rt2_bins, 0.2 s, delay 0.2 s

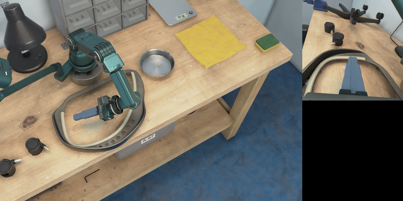R 144 -227 84, -73 -55 -41, -65 74 17, 0. Camera 662 -642 1194, -25 47 -84, 86 51 4

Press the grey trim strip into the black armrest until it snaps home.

0 116 127 121 113 144 120 254
